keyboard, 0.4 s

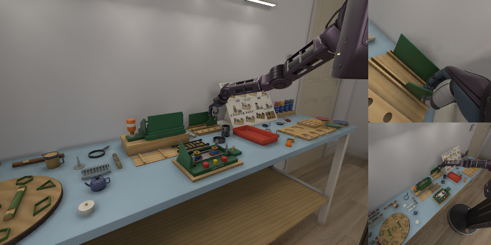R 175 292 1047, 0 100 0, -50 1 86, 13, tips 12 26 104, 20 51 106, 5 52 106, -8 34 55, -18 33 50. Base. Camera 355, 0 29 96, 100 1 0

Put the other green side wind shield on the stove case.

> x13 thumb 0 4 0 index 0 -7 0 middle 0 -7 0
